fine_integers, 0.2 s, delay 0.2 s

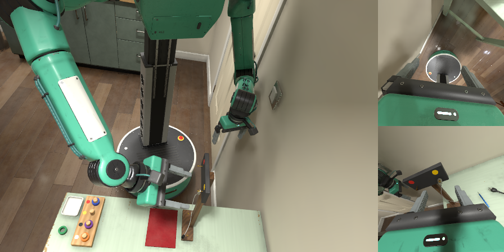R 736 -172 335, 18 84 -51, 90 -36 -27, 71. L 484 129 161, 0 0 -100, 0 -100 0, 110. Camera 996 -346 908, -60 33 -73, 33 93 15
73582,-17239,33496,-19387,-11129,-8500,7103,48400,12910,16084,-31404,-7,46,11000

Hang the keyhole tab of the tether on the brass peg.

71575,-22489,34936,-19384,-11139,-8500,11000,48371,12859,16103,-31404,-8,27,11000
